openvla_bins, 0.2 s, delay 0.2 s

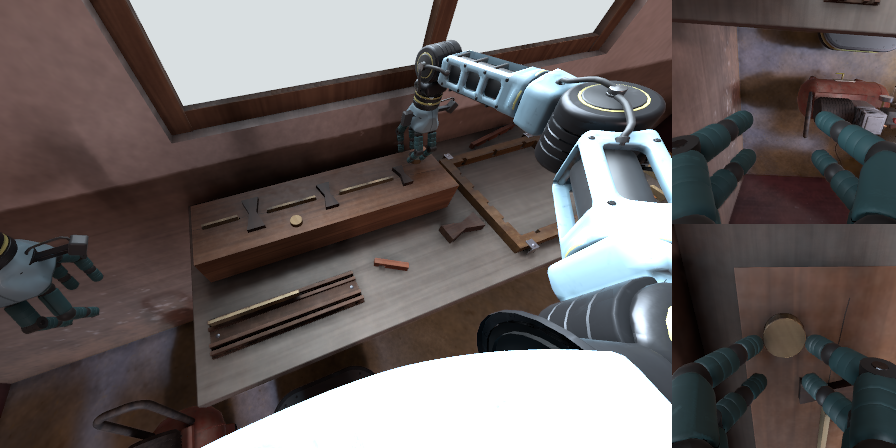R 206 -197 689, 0 58 81, 35 76 -54, 33, tips 19 -24 131, 19 25 131, -19 24 131, -19 -23 131. L -421 120 416, 0 58 81, 40 75 -53, 49, tips 19 33 131, 19 -32 131, -19 -32 131, -19 32 131. Base. Head -20 54. Camera 570, 0 -58 -81

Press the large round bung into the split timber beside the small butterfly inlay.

128 128 128 128 128 128 0 128 135 124 128 116 122 128 116 122 128 140 122 128 128 128 128 128 128 113 128 128 128 128 128 128 128 128 128 128 128 128 128 128 128 128 128
